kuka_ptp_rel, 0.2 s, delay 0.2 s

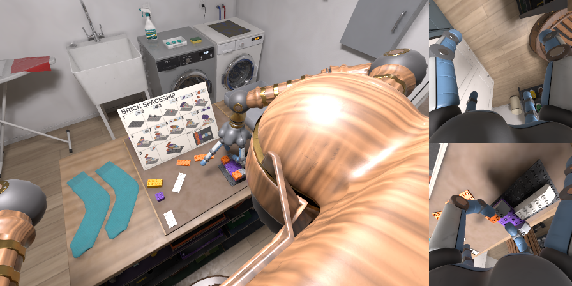R joints 100 94 -118 125 81 -62 -135, 396 -543 949, 1 7 -100, -94 35 1, 37, tips 0 -28 163, 143 0 160, 0 28 163, -141 0 162. L joints -28 76 87 116 -79 -98 4, 554 475 1067, 0 0 -100, 0 -100 0, 195, tips 0 110 179, 110 0 179, 0 -110 179, -110 0 179. Torso joints 424. Base. Head -50 48. Camera 87 -64 1666, 43 -50 -75, -76 -65 0

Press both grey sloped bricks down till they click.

R: PTP_REL {A1 0.56, A2 0.59, A3 -0.05, A4 1.67, A5 -1.14, A6 -0.28, A7 1.41}
R: GRIP(74.3)
R: SET_thumb({thumb_x 0.0, thumb_y -7.3, thumb_z 7.2})
R: SET_middle({middle_x 0.0, middle_y 6.5, middle_z 5.9})
